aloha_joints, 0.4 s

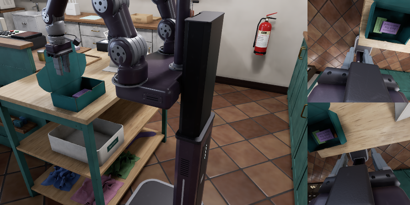R joints 7 19 8 124 16 24 -18, 401 -205 208, 12 10 -99, -5 -99 -10, 74. L joints -3 21 2 120 0 36 4, 406 173 233, 2 0 -100, 1 -100 0, 30. Torso joints 830. Base. Camera -363 847 602, 39 -78 -49, -89 -45 0
[-0.048, 0.367, 0.038, 2.095, -0.008, 0.626, 0.063, 0.32, 0.117, 0.328, 0.139, 2.169, 0.274, 0.412, -0.307, 0.78, 0.830, 0.000, 0.000, 0.000]

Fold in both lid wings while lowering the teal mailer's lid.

[-0.182, 0.380, -0.020, 1.950, -0.064, 0.637, 0.249, 0.09, 0.183, 0.303, 0.250, 2.059, 0.770, 0.423, -1.058, 0.85, 0.830, 0.000, 0.000, 0.000]
